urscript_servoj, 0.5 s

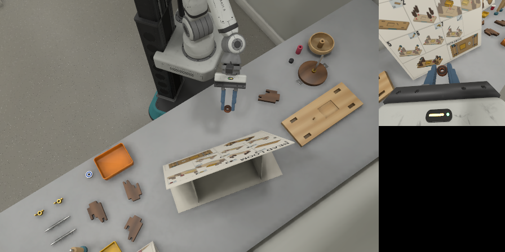R joints 41 -10 140 -89 26 -70, 313 -355 1016, 21 -78 -59, -96 -26 1, 26. Torso joints 391. Camera 422 -853 2078, -19 33 -93, 93 36 -6
servoj([0.7214, -0.1659, 2.4518, -1.5526, 0.4615, -1.2235])
rq_move(195)
set_torso([0.391])

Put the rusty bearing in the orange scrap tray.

servoj([1.0233, -0.0459, 2.3879, -1.6702, 0.4376, -1.1275])
rq_move(255)
